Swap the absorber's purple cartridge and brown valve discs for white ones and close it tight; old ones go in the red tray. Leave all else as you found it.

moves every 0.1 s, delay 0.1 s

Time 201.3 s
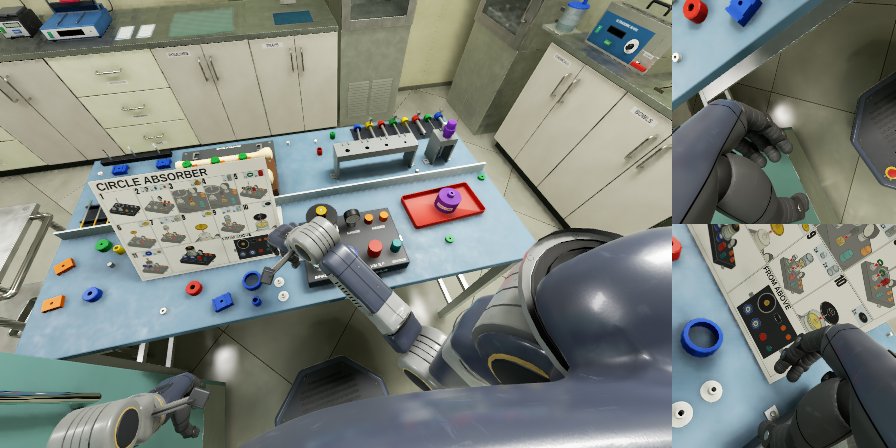C556 R473655325500600500431499572044t515518624i523577625m506577625r490540565l479539559e544634258 L429663240514588455527453416040t515481624i521426625m504426626r488425622l473423609e439602164 E482556

R540495508499508500500t500499500i500499500m500499500r500500501l500500501
R532500506500508500500
R522505504500507500500
R512508502500505500500m500501500
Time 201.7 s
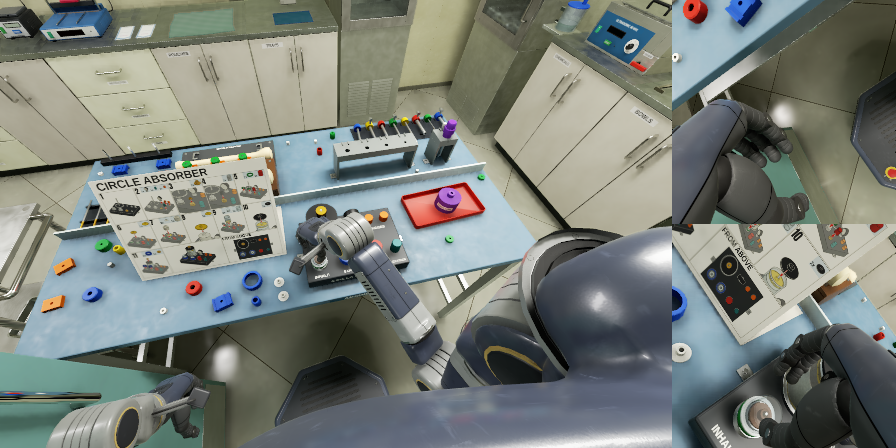C556 R487655328499600500440499580043t515518624i524576625m506575625r490540566l478539560e549634252 L429663240514588455527453416040t515481624i521426625m504426626r488425622l473423609e439602164 E482556

R505506500
R501502500
hold
hold
hold
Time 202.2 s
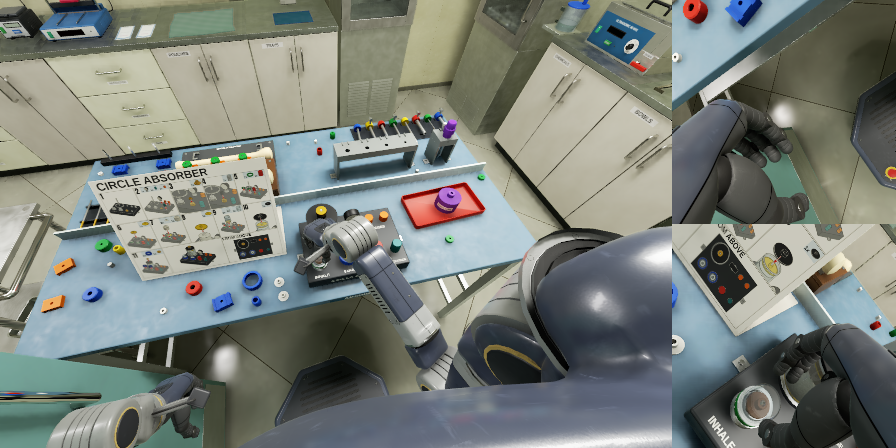C556 R488656328500600500442500581044t515517624i524576625m506576625r490540566l478539560e549634251 L429663240514588455527453416040t515481624i521426625m504426626r488425622l473423609e439602164 E482556

hold
R500506500
R500512500
R500515500
R501515500
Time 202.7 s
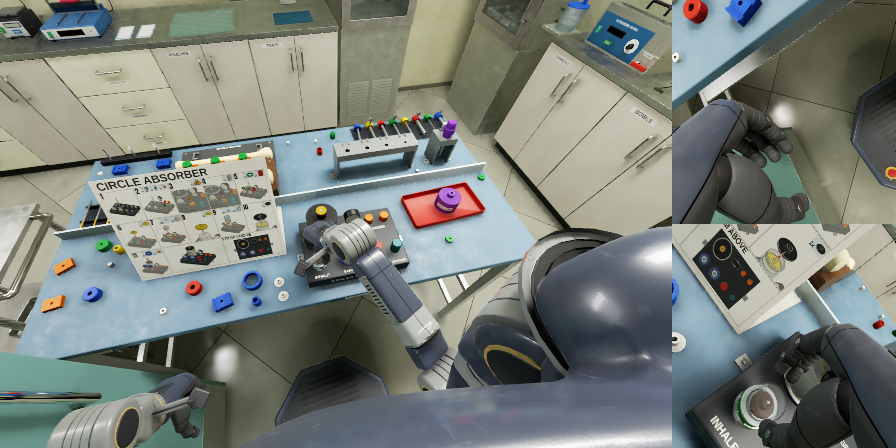C556 R488661328500600500441500581044t515517624i524576625m506576625r490540566l478539560e550634250 L429663240514588455527453416040t515481624i521426625m504426626r488425622l473423609e439602164 E482556

R501511500
R501507499t500504500i500496500m500496500
R500503499t500505500i500495500m500495500
R500501500500501500500t500505500i500495500
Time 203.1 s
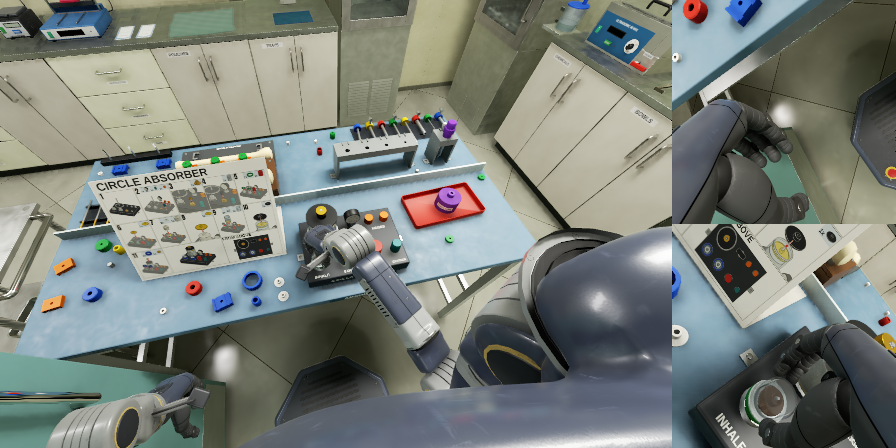C556 R488664328500600500441500581038t515520624i523573625m506573625r490540566l478539560e551634249 L429663240514588455527453416040t515481624i521426625m504426626r488425622l473423609e439602164 E482556

Rt500504500i500495500m500495500
R501500499500500500500t500499500i500495500m500495500
R501500499t500502500i500499500m500499500
Rt501508498i500499499m500499499r500501498l501500498
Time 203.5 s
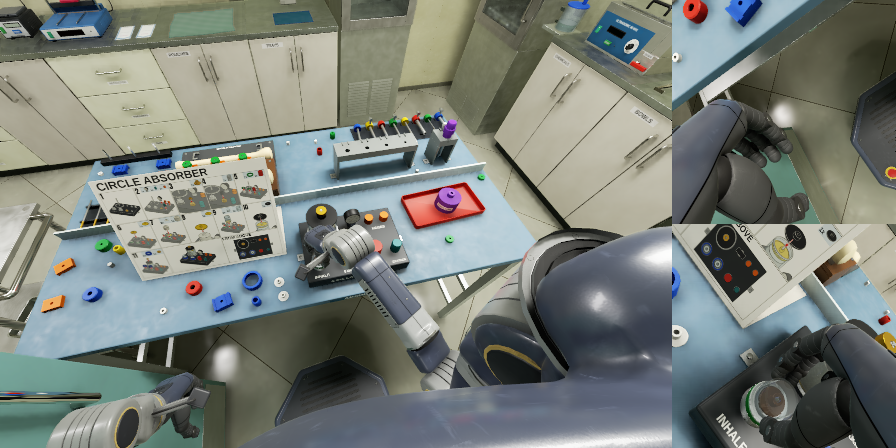C556 R488664328500600500442500581035t515519625i524569626m506570625r490540566l478539560e551634249 L429663240514588455527453416040t515481624i521426625m504426626r488425622l473423609e439602164 E482556

Rt501512498i500498499m500499499r500500497l501500497
Rt501510498m500497499r500500497
Rt500508499i499495499m500495499r500500497l501500497
Rr500500497
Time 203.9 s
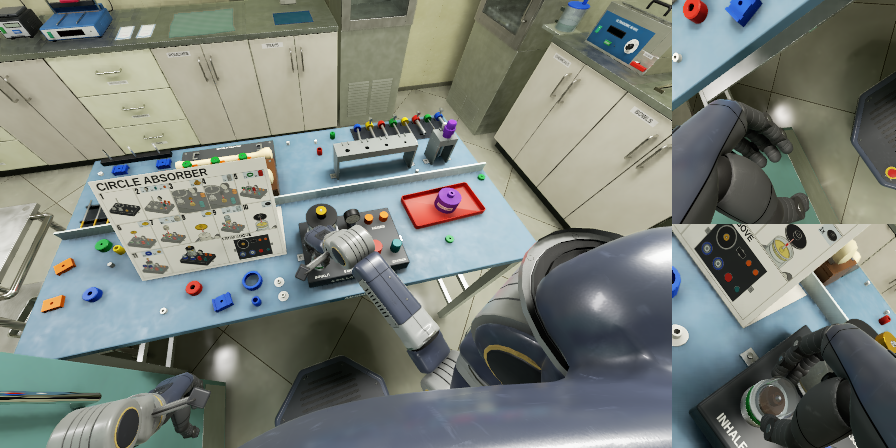C556 R488664328500600500442500581034t515522624i524570625m506571625r490540563l479539557e551634249 L429663240514588455527453416040t515481624i521426625m504426626r488425622l473423609e439602164 E482556

R500498500r500500497l500500498
R500492500m500496499r500500497l500500498
R501484500
R501473501r500501497l500501498
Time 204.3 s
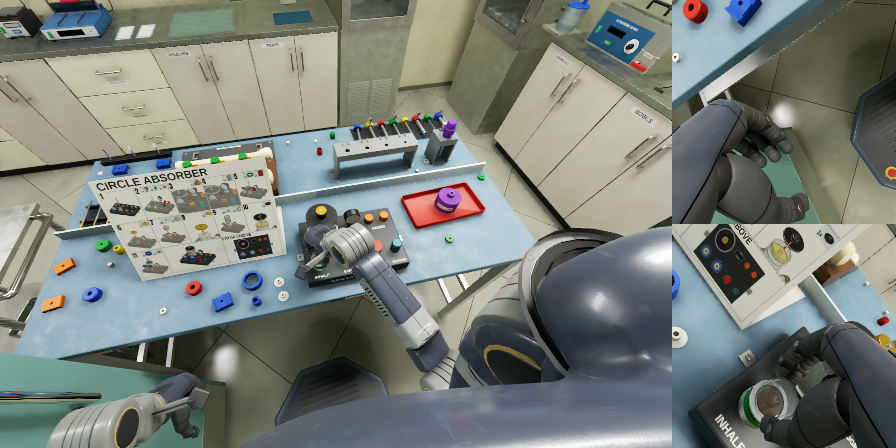C556 R488661328500600500442500581034t515522624i524570625m506571625r490540559l479539554e550634250 L429663240514588455527453416040t515481624i521426625m504426626r488425622l473423609e439602164 E482556

R501464504500499500500
R502458512500496500500
R504457522500493500500r499501499l500501498
R505461532500491499500e466496540
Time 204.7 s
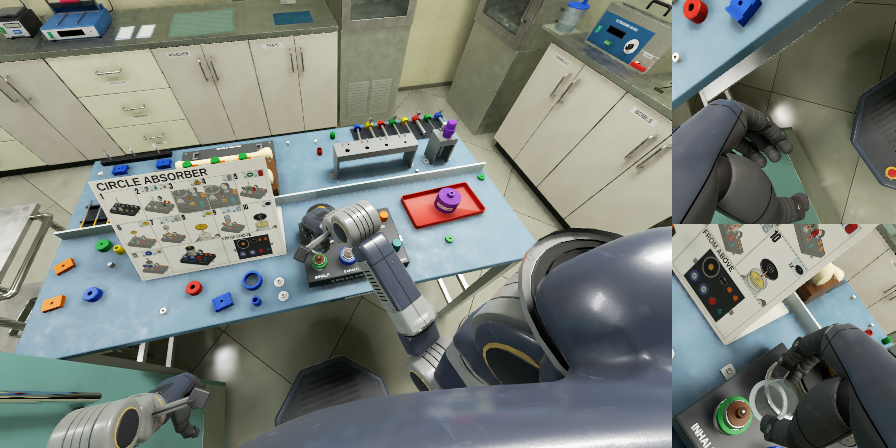C556 R489644334500600500438499578034t515522624i524570625m506571625r490541557l479541552e542634260 L429663240514588455527453416040t515481624i521426625m504426626r488425622l473423609e439602164 E482556

R506468540500491499500
R507478545499490500500r500501499l500501500
R509487549500491500500
R509499550500491500500
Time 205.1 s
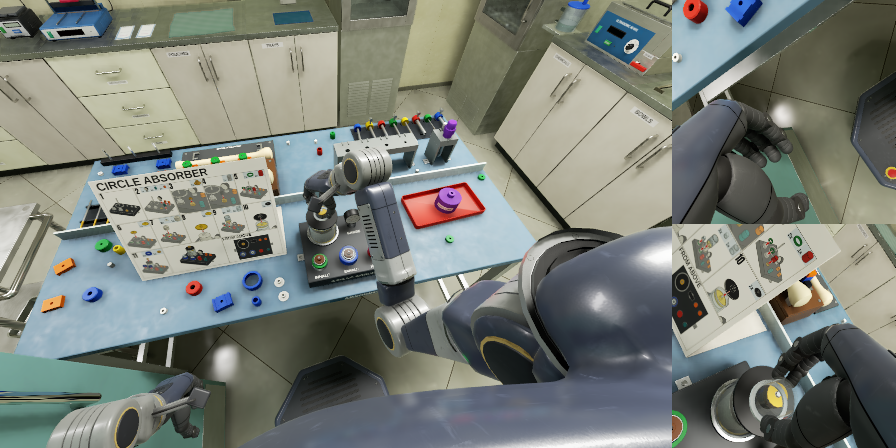C556 R492634353500600500427501568034t515522624i524570625m506571625r490542556l478542551e531629280 L429663240514588455527453416040t515481624i521426625m504426626r488425622l473423609e439602164 E482556

R508509549501491501500
R508520545501490501500
R507530540501490500500
R506539533501491500500
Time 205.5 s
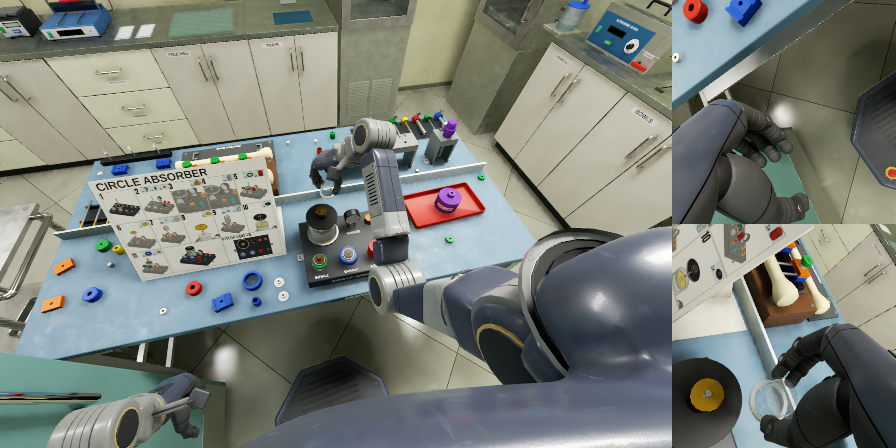C556 R495642373500600499417501556034t515522624i524570625m506571625r490542556l478542551e529623293 L429663240514588455527453416040t515481624i521426625m504426626r488425622l473423609e439602163 E482556

R504545526501491500500
R503549518501491500500
R503551512501491500500
R502548507501492500500
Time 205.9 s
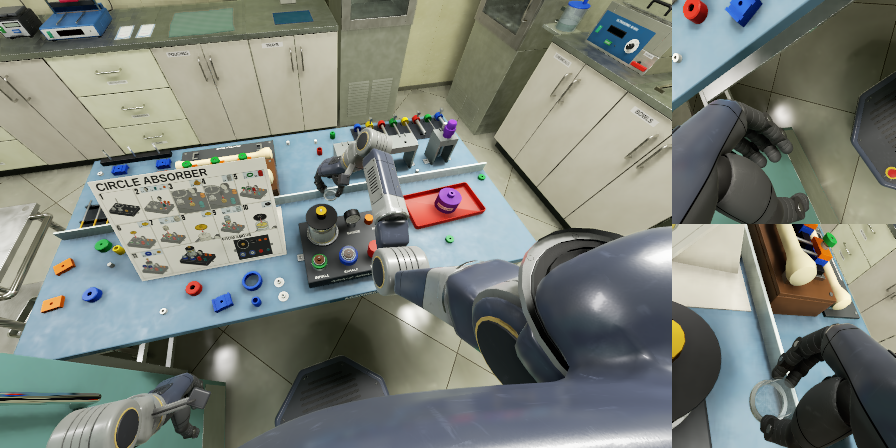C556 R496662382500600499410500544034t515522624i524570625m506571625r490542556l478542551e531619299 L429663240514588455527453416040t515481624i521426625m504426626r488425622l473423609e439602163 E482556

R501543503501493500500
R501535501501496500500
R501526499
R501516499
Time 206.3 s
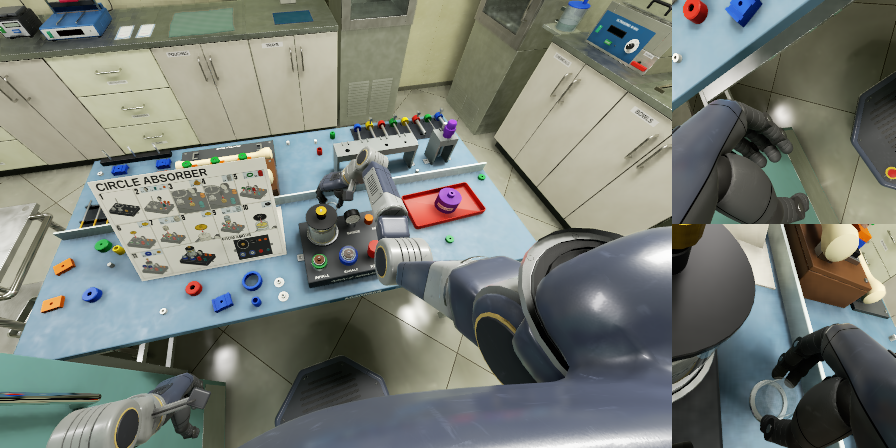C556 R497678383500600500408500538034t515522624i524570625m506571625r490542556l478542551e532618301 L429663240514588455527453416040t515481624i521426625m504426626r488425622l473423609e439602163 E482556

R500509499t501507499i500497500m500497499r500501500
R500504499t500502500i500499500m500499500
Rt500499500i500501500m500501500r500499500
Rt500498500i500502500m500502500r500499500
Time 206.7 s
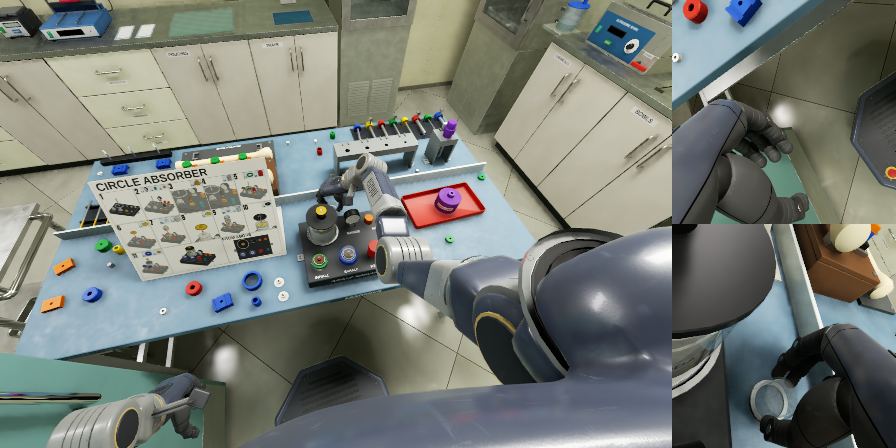C556 R496680384500600500408500538035t515521625i524570625m506571625r490543556l478542551e532617302 L429663240514588455527453416040t515481624i521426625m504426626r488425622l473423609e439602163 E482556

Rt500497500i500504500m500504500
Rt500497500i500504500m500504500
Rr500499502l500499502
R500497499i500502500
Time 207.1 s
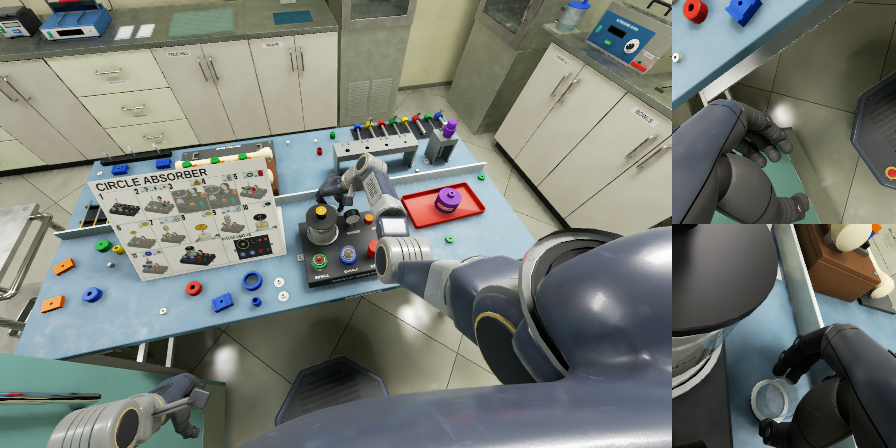C556 R497681383500600500408500538043t515518624i524575625m506576625r490541557l478542552e532618302 L429663240514588455527453416040t515481624i521426625m504426626r488425622l473423609e439602163 E482556

R501491499r500499506l501498505
R501482499r500499504l500499504
R500470498500501500500l500500503
R500459495500503500500r500500502l500500502
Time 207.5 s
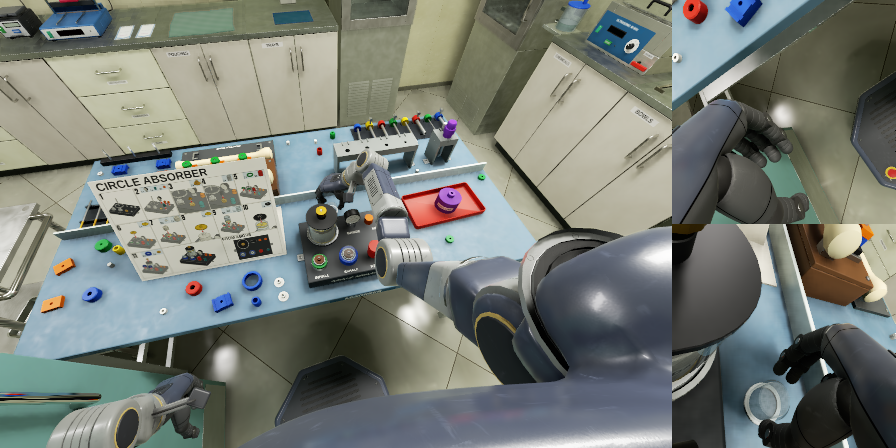C556 R496673383500600500408500539044t515517624i524576625m506576625r490540562l478540556e532618300 L429663240514588455527453416040t515481624i521426625m504426626r488425622l473423609e439602163 E482556

R499452489500506500500r500500502
R498449483500508500500t500505500i500495500m500496500r500500504l501499503
R497451476499509500500t500509500i500492500m500492500l501499502e494509484
R496455469499510500500t501507499i500497499m500497499r500500501e493510481
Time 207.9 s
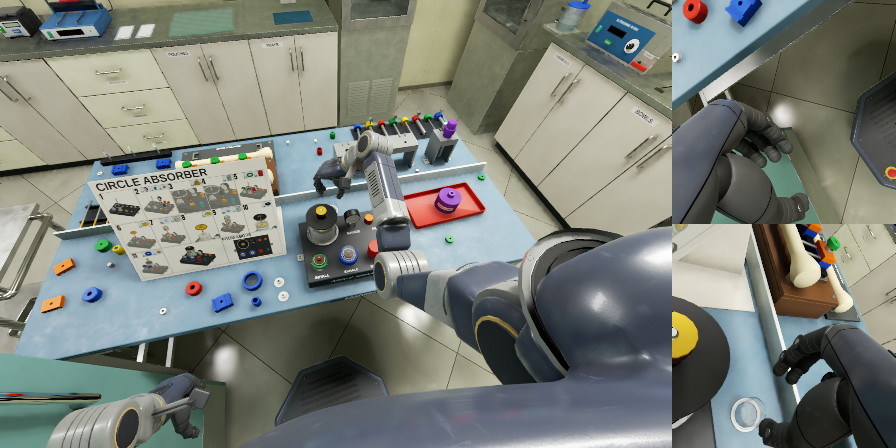C556 R496652377500600501413500549035t515521625i524571626m506572625r490540566l479539559e531622294 L429663240514588455527453416040t515481624i521426625m504426626r488425622l473423609e439602163 E482556

R495461462499511500500t500502500i500497500m500497500
R494468456499511500500t500503500i500496500m500495500
R494477450500510500500i500496500m500496500
R494486447500510500500t500504500i500496500m500496500
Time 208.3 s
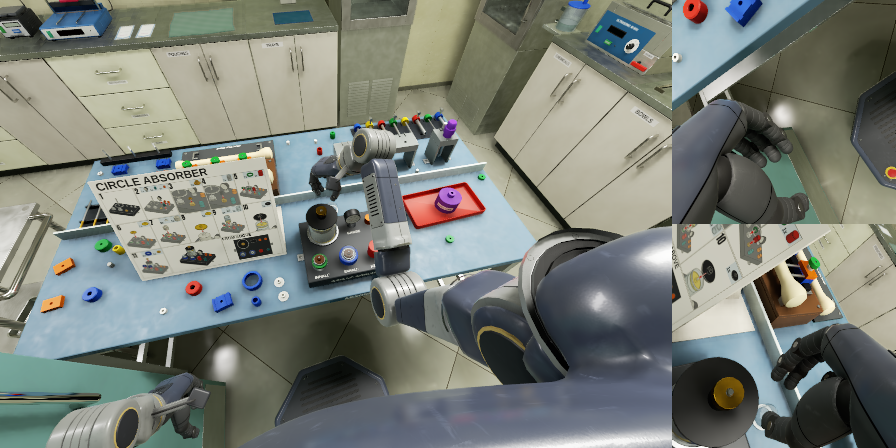C556 R493637358500600501422499562026t515526624i524567625m506567625r490540566l479539560e531628282 L429663240514588455527453416040t515481624i521426625m504426626r488425622l473423609e439602163 E482556

R493497446499511500500t500507498i499496499m500497499l500500499
R493508447499511500500t500502500i500499500m500499500r500500501l501500500
R494520452499510500500t500505499i500498500m500497499r500501500l500500499
R495529459499510500500t500498501i500501501m500500501l500500501
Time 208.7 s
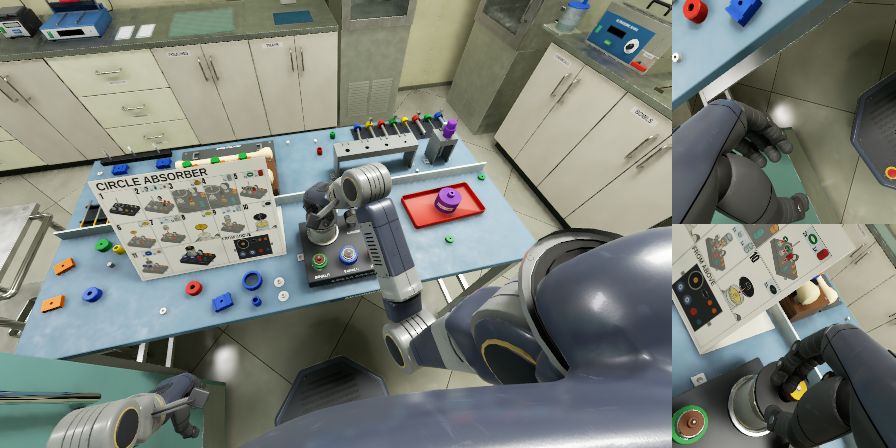C556 R490640336500600500433500574018t515531624i524564625m506564625r490540566l479539559e539634264 L429663240514588455527453416040t515481624i521426625m504426626r488425622l473423609e439602164 E482556

R497534472500510500500
R499533483500510500500i500501500
R500527491499508500500r500499500
R500519497500505500500
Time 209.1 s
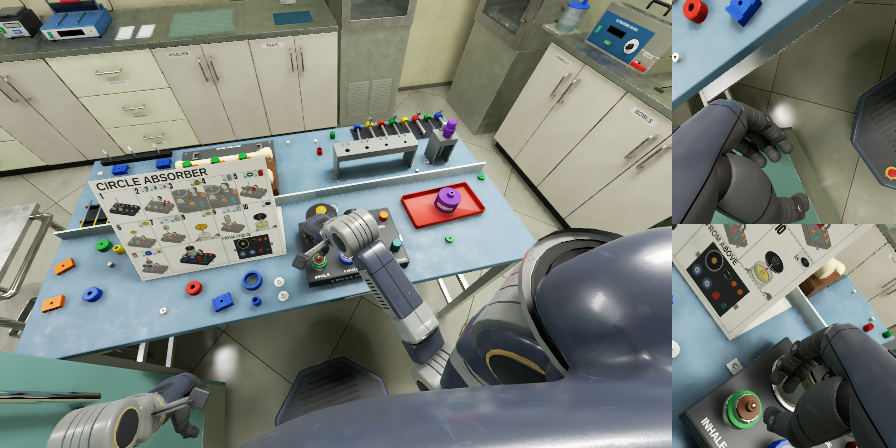C556 R488654328500600500444500583020t515529624i524565625m506564626r490541566l479539560e549634252 L429663240514588455527453416040t515481624i521426625m504426626r488425622l473423609e439602164 E482556

R500510499
hold
hold
hold
R500506500
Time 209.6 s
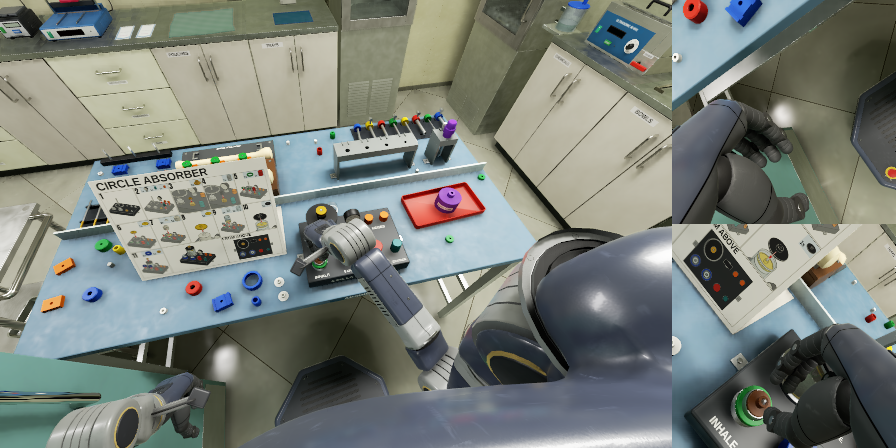C556 R488657327500600500446500584021t515529624i524565625m506564626r490540566l479539560e550634251 L429663240514588455527453416040t515481624i521426625m504426626r488425622l473423609e439602164 E482556

R500512500
R500515500
R500514500
R501510500
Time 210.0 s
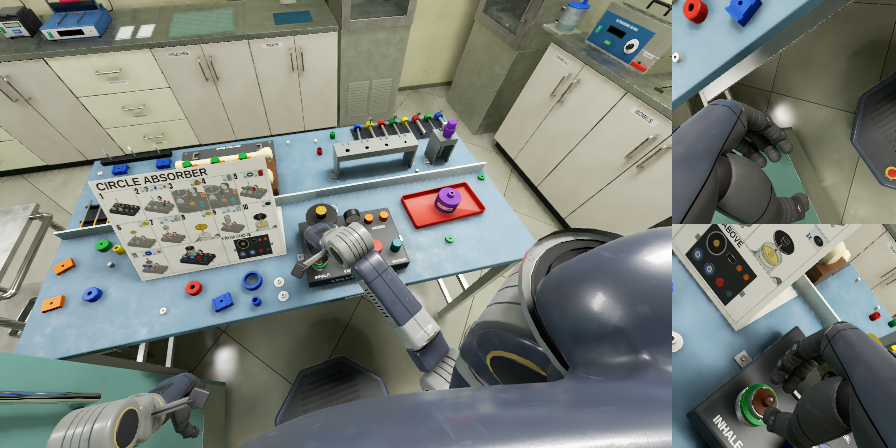C556 R488662328500600500446500584021t515529624i524565625m506564626r490540566l479539560e551634250 L429663240514588455527453416040t515481624i521426625m504426626r488425622l473423609e439602164 E482556

R501507499t500504500i500496500m500495500
R501504499t500505500i500495500m500494500
R500501499500501500500t500505500i500495500m500494500
R500500500t500505500i500495500m500494500
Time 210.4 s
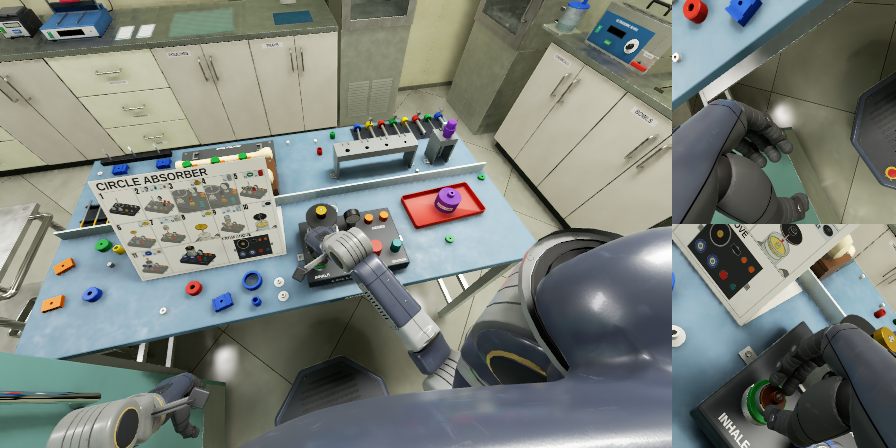C556 R488664328500600500446500584012t515533624i524561625m506559626r490540566l479539560e552634249 L429663240514588455527453416040t515481624i521426625m504426626r488425622l473423609e439602164 E482556

Rt500504500i500495500m500494500
R501501500t499500500i500495500m500499500
Ri500495500
Rt500502499i500496500m500498499
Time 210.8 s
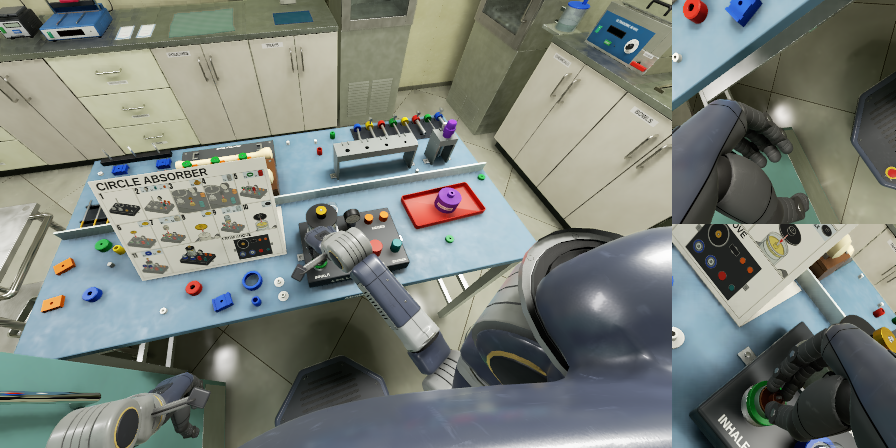C556 R488664328500600500446500584007t515534625i524555626m506556626r490540566l479539560e552634249 L429663240514588455527453416040t515481624i521426625m504426626r488425622l473423609e439602164 E482556

Rt501508498i499499499m500496498l500500499
Rt501509498m500495498r500500497l500500497
Rl501500497
R501499499i500498499r500500497
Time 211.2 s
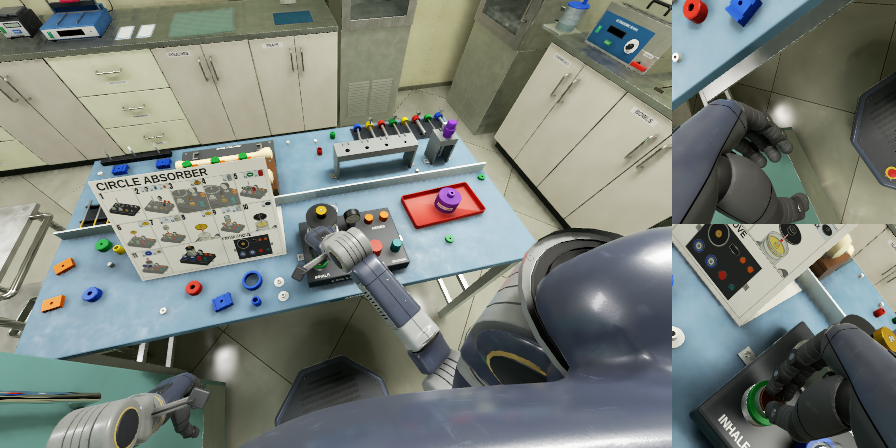C556 R488664328500600500446500584005t515535625i523554625m506555625r490540564l479539558e552634249 L429663240514588455527453416040t515481624i521426625m504426626r488425622l473423609e439602164 E482556

R501493499t500506498r500500497l501501497
R501485500t500505499m500496499
R505479502r500501498l500501498
R511476505500502500500
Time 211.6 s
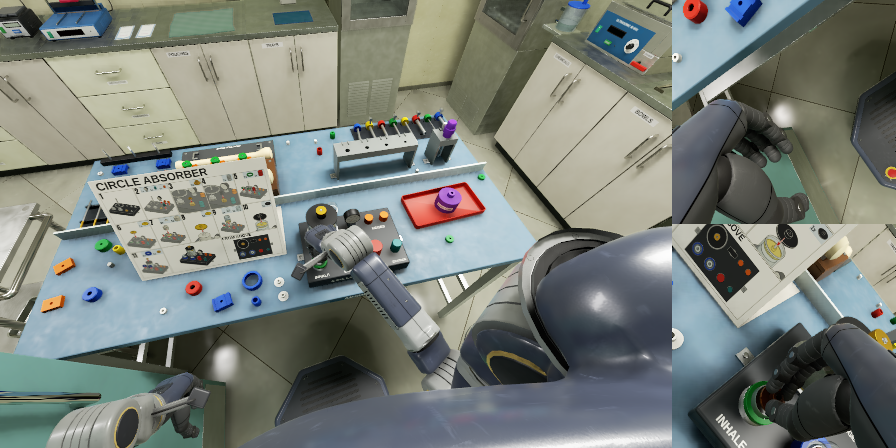C556 R488660328500600500446500584005t516536625i524554625m507556626r490540561l479540555e551634250 L429663240514588455527453416040t515481624i521426625m504426626r488425622l473423609e439602164 E482556

R523478513500505500500i499499499r499501500
R535482521500507500500i499499500
R543487525500508500500
R546492526500508500500t499505498
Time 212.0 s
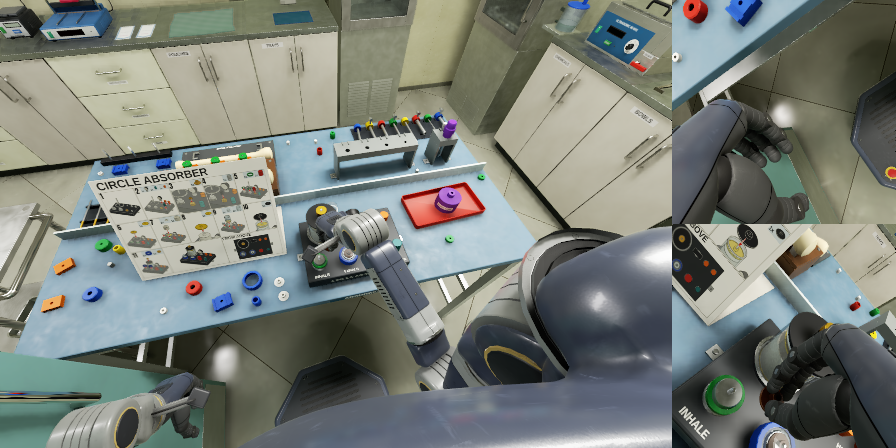C556 R500652335500600500453500588005t516536625i523555625m507556626r490541560l479540554e548634252 L429663240514588455527453416040t515481624i521426625m504426626r488425622l473423609e439602164 E482556

R547496527500509500500
R547498527500509500500
R547500527500509500500i500498499
R547503527500509500500t499506499i500497499m499495498
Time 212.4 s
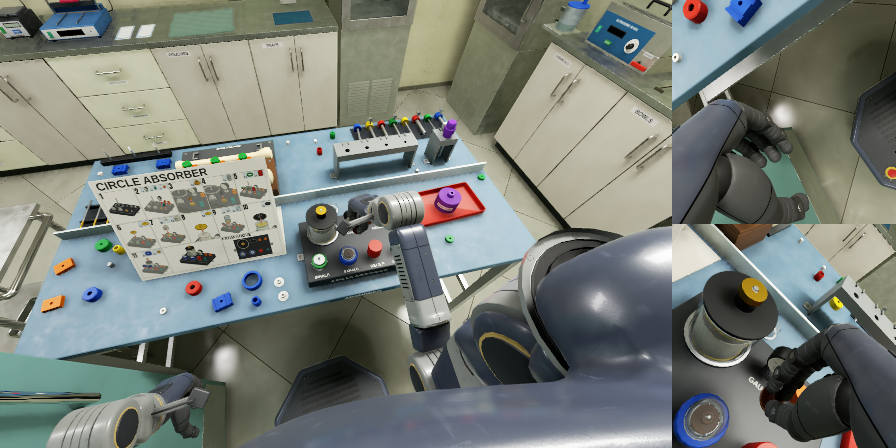C556 R520650346500600500465500594005t516535624i523555626m507555626r490541560l479540554e543634256 L429663240514588455527453416040t515481624i521426625m504426626r488425622l473423609e439602164 E482556

R547506527500509500500t499507498r500501499
R547507527500509500500l500500499
R546509527500509499500
R546511526501509499500
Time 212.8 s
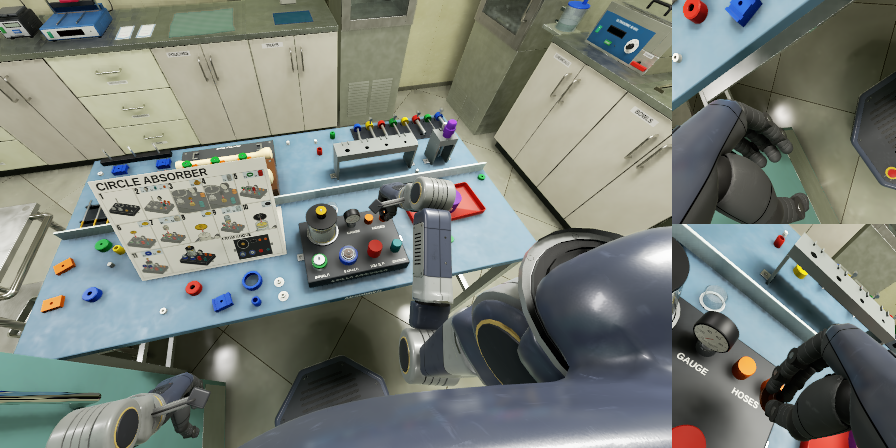C556 R541653358499600499478501598004t516536625i524554625m506555626r490541560l478540554e540633266 L429663240514588455527453416040t515481624i521426625m504426626r488425622l473423609e439602164 E482556

R545515525501510499500
R544518525501510500500
R542523524500509500500
R538527522500509499500
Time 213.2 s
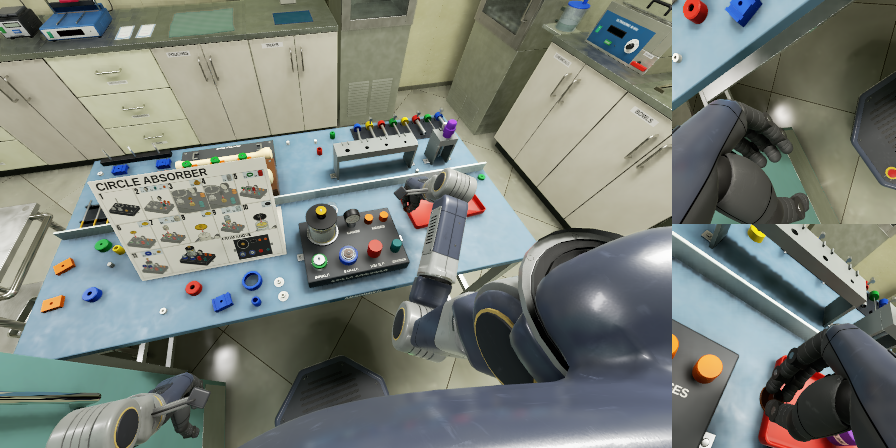C556 R560660369499600500492500600004t516536624i524554625m506555626r490541559l478540554e540631277 L429663240514588455527453416040t515481624i521426625m504426626r488425622l473423609e439602164 E482556

R530532517501508499500e500495516
R522534512501506499500
R511531506501504500500
R504524501
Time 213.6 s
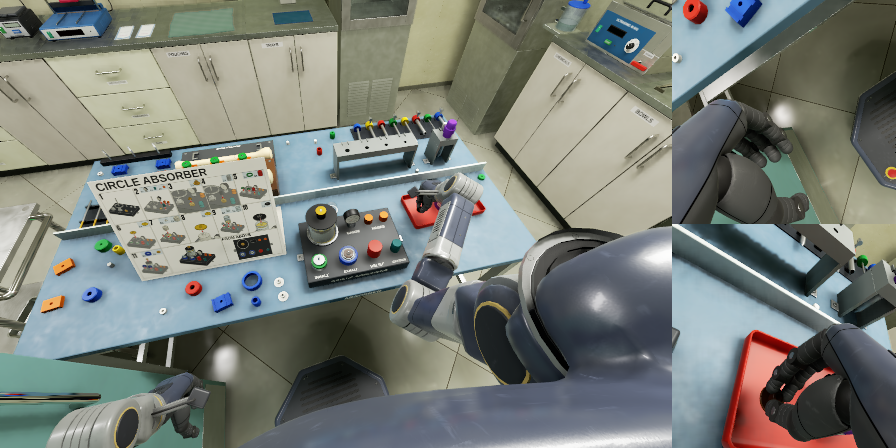C556 R572674376500600499503501600004t516536624i524554625m506555626r490541559l478540554e540630282 L429663240514588455527453416040t515481624i521426625m504426626r488425622l473423609e439602163 E482556

R501517499
R500510499t499504499i499498499m500497498
R499504499500501499500t500501500i500499500m500499500
Rt500499500i500501500m500501500
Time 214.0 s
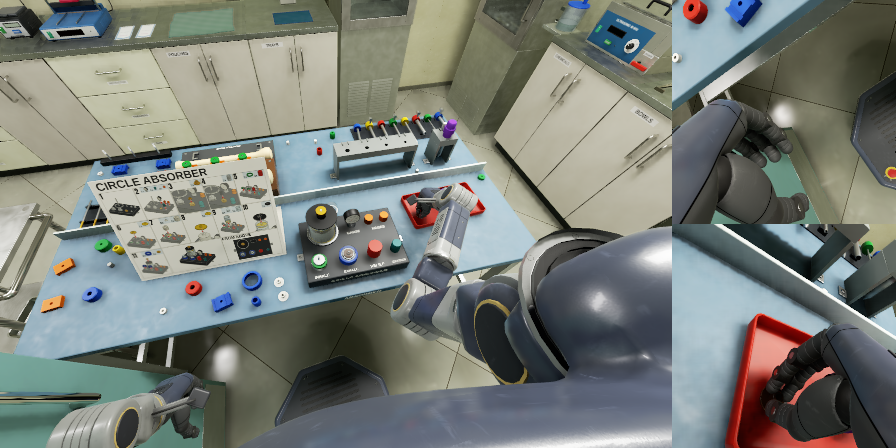C556 R573681377499600500504500600004t516535625i524554625m506555626r490541559l478540554e540630282 L429663240514588455527453416040t515481624i521426625m504426626r488425622l473423609e439602164 E482556

Rt500498500i500503500m500503501
R500500499t500497499i500504500m500504500
Rt500496499i500505500m500505500
Rt500495500i500508500m500511500r500500502l500500502
